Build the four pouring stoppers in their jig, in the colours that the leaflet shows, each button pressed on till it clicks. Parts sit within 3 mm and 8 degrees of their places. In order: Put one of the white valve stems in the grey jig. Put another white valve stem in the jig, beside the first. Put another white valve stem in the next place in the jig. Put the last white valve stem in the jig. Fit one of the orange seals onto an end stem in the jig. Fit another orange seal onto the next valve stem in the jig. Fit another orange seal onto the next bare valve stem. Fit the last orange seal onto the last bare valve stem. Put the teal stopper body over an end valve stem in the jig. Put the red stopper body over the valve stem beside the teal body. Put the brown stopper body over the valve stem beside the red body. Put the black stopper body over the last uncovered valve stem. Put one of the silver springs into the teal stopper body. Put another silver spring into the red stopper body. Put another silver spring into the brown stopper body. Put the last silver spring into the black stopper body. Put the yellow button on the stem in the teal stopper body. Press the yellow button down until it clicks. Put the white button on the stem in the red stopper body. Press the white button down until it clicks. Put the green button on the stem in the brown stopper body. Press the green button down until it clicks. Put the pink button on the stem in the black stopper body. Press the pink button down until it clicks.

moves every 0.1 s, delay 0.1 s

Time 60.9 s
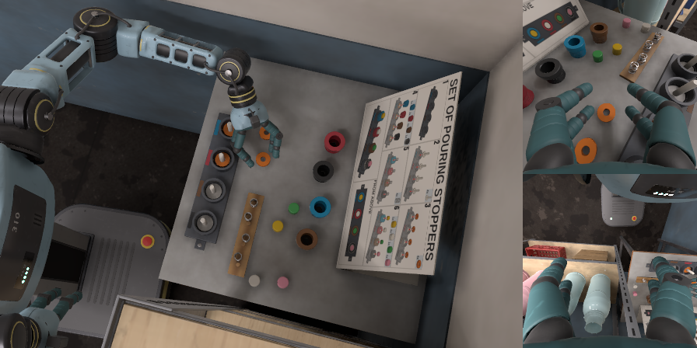C576 R417739241500600500517500599112t519434631i519566631m481566631r481434631e415718173 L503811339525564427405499468045t519531631i519469631m481469631r481531631e415771394

hold
hold
hold
hold
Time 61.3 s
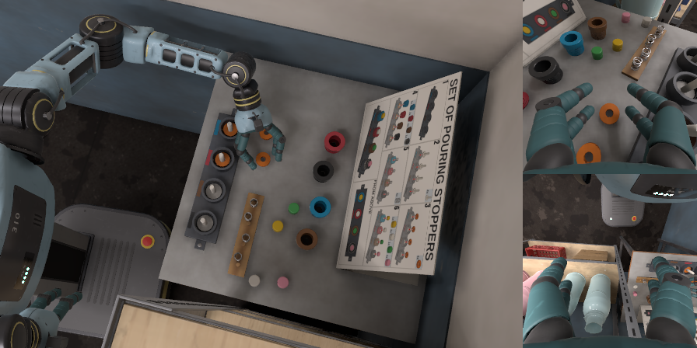C576 R416739241500600500517500599112t519434631i519566631m481566631r481434631e415718173 L504813339524564427405500469045t519531631i519469631m481469631r481531631e415772393

L499507499
L499513499
L499516499
L499513500
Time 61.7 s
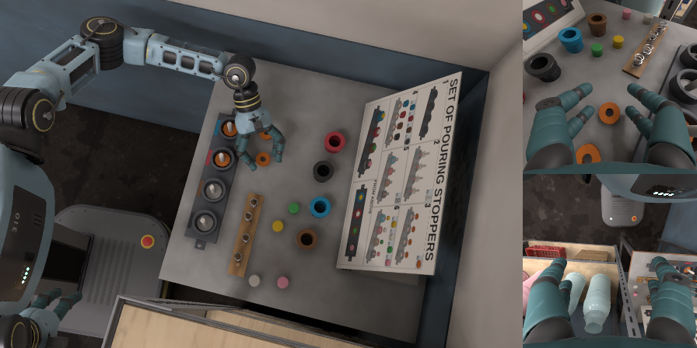C576 R417739241500600500517500599112t519434631i519566631m481566631r481434631e415718173 L504817339524564427405500469045t519531631i519469631m481469631r481531631e415773392

L499508500500500500500
hold
hold
L499501499
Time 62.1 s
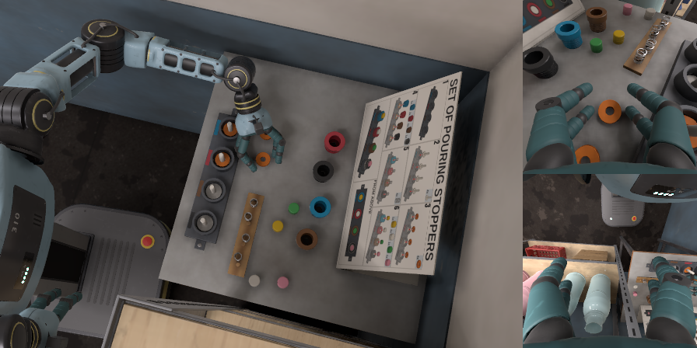C576 R416739241500600500517500599112t519434631i519566631m481566631r481434631e415718173 L504819339524564427405500468045t519531631i519469631m481469631r481531631e416774391

hold
Lt500494500i500506500m500506500r500495500
L499500499t500488500i500512500m500512500r500489500
Lt500488500i500512500
Lt500495500i500505500m500507500r500489500
L499500500m500501500r500499500
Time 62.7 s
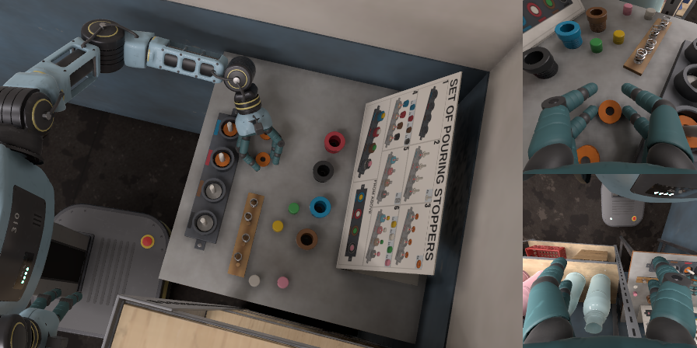C576 R416739241500600500517500599112t519434631i519566631m481566631r481434631e415718173 L504819339524564427405500468024t519520631i519479631m481476631r481525631e416774392

Lt500499499i500503498m500506498r500495498
L499499500m500506498r500495498
L498491499i500503499
L496481498i500502500
L488470492
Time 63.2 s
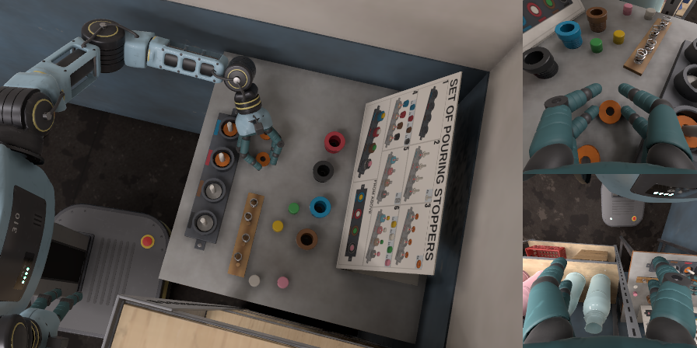C576 R417739241500600500517500599112t519434631i519566631m481566631r481434631e415718173 L504817339524564427405500468020t519518630i519482630m481477631r481524631e415773392

L478465484
L468465477
L461468472
L456471468
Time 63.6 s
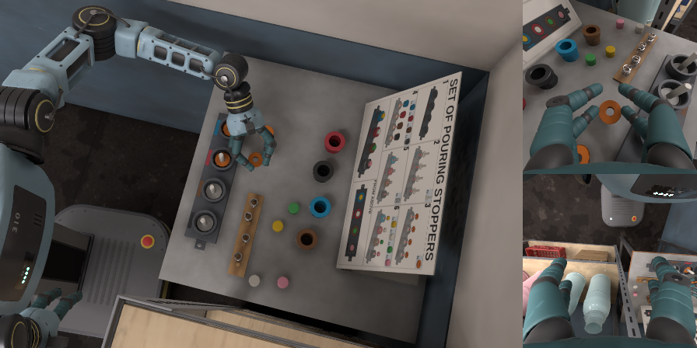C576 R417739241500600500517500599112t519434631i519566631m481566631r481434631e415718173 L498808335525565428405501468019t519518630i519483630m481477631r481524631e411767397

L454475466
L454481466e482477511
L457488469e483488506
L468497477
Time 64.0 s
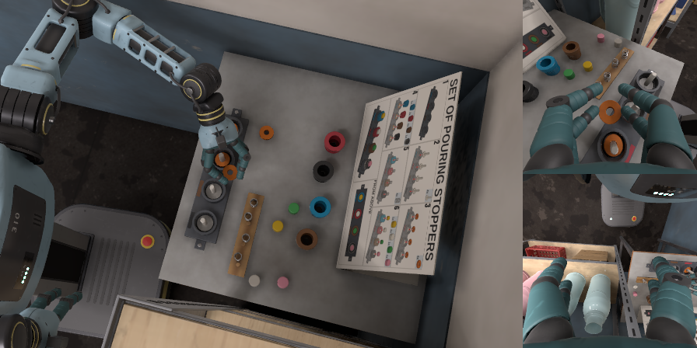C576 R416739241500600500517500599112t519434631i519566631m481566631r481434631e415718173 L481798322525565428405501468019t519518630i519483630m481477631r481524631e403755404

L479506486
L490509494
L495508498
hold
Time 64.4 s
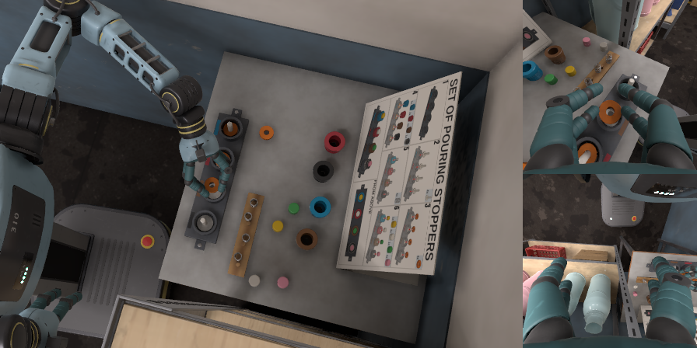C576 R416739241500600500517500599112t519434631i519566631m481566631r481434631e415717173 L475800318524564427405500468019t519518630i519483630m481477631r481524631e401756404

hold
hold
hold
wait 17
L499505499
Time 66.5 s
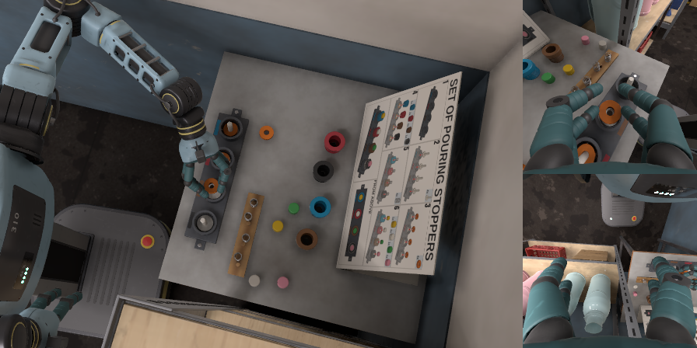C576 R416739241500600500517500599112t519434631i519566631m481566631r481434631e415717173 L474801318524564427405500469019t519518630i519483630m481477631r481524631e401756404

L499511499
L499516500
L499517500
L499517500
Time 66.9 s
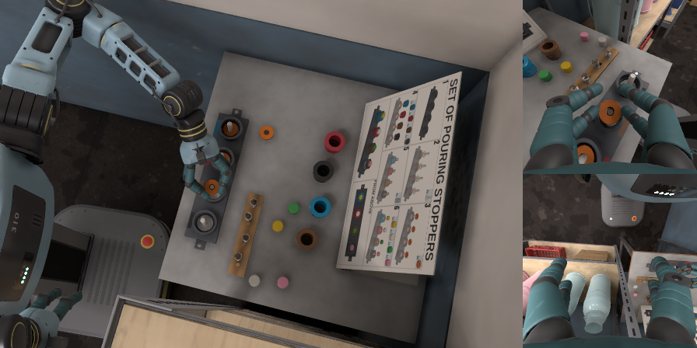C576 R417739241500600500517500599112t519434631i519566631m481566631r481434631e415717173 L474805318524564427405500469019t519518630i519483630m481477631r481524631e401757404

L499515499
L498510499
hold
hold
